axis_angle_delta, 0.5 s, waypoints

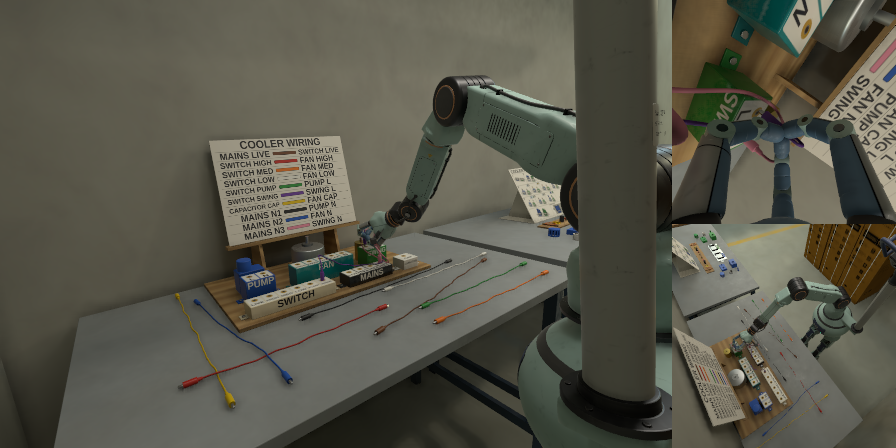R 742 -140 920, 86 9 -50, 50 5 86, 0, tips 0 -8 130, 7 1 134, -8 2 134. Base. Camera -175 567 1227, 82 -53 -22, -55 -83 -6

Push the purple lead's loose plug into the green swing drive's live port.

position: 0.4 -0.7 0.0; gripper: 0.3; thumb: 0.0 0.9 -0.6; index: -2.1 -0.9 -1.9; middle: 2.0 -0.9 -1.8
base: 0.0 0.0 0.0
